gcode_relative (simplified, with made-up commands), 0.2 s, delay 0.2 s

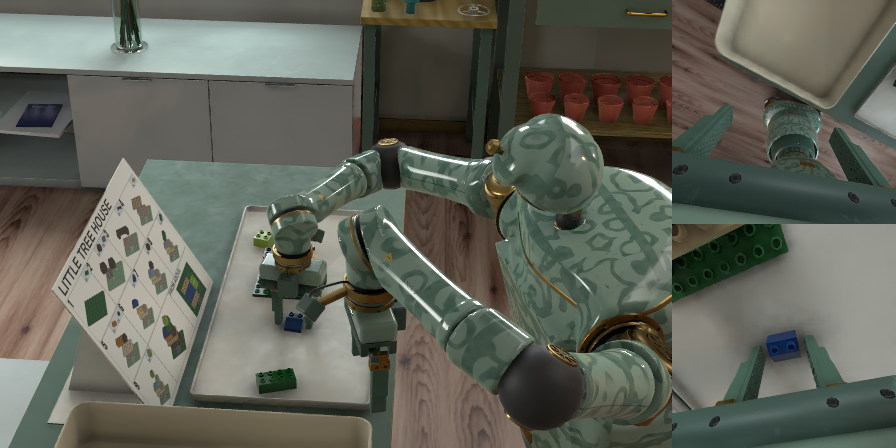R 495 -310 814, 0 -1 -100, -91 41 0, 46. L 462 164 1059, 0 0 -100, 0 -100 0, 110. Base. Camera 720 1307 2002, -16 -84 -52, -98 18 1

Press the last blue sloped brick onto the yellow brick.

T1 G91 G1 X-0.8 Y0.1 Z-0.7 A0.0 B0.0 C0.0 S0.0
